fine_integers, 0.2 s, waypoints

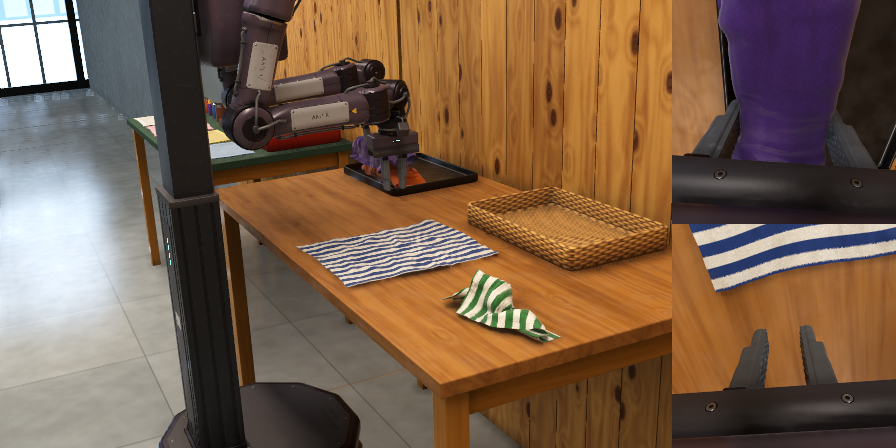R 337 -165 98, 0 0 -100, -100 9 0, 27. L 489 202 106, 14 0 -99, 99 0 14, 66. Base. Camera -472 -1794 588, 36 88 -30, 92 -39 -6
33735,-16501,9838,21173,-23182,66,2681,48943,20229,10579,21438,21479,1523,6645,0,0,0

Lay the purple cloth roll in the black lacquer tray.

34005,-16806,9678,21170,-23183,-2,2681,49217,19917,10612,21468,21497,1536,6401,1022,-1080,-49
